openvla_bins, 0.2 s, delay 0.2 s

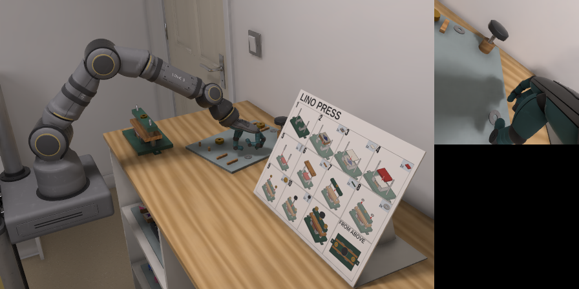R 97 18 1507, 8 90 43, 100 -6 -5, 21, tips 13 16 91, 14 62 92, 5 36 62. Base. Camera 1652, -7 -90 -43

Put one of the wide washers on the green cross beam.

128 133 130 128 128 128 67 128 128 128 128 128 128 128 128 128 128 128 128
